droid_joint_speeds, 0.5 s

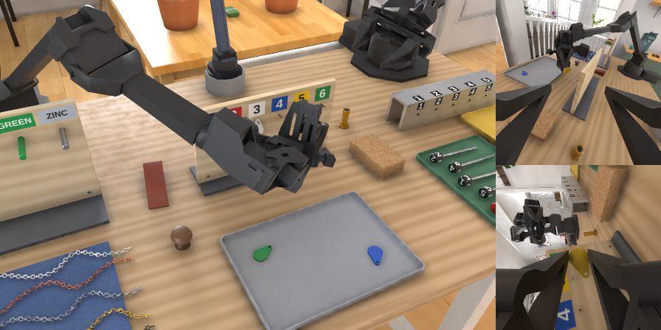R joints 36 52 58 78 83 163, 395 23 114, -55 80 -24, 11 -22 -97, 23. L joints 30 -16 145 110 43 59, 301 181 185, 30 -91 -28, -92 -35 16, 66. Camera 906 -350 558, -70 32 -64, 41 91 1

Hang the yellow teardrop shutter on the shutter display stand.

[0.10, 0.17, -0.28, 0.10, 0.30, 0.23, 0.70, 0.00, 0.00, 0.00, 0.00, 0.00, 0.00, 0.00]
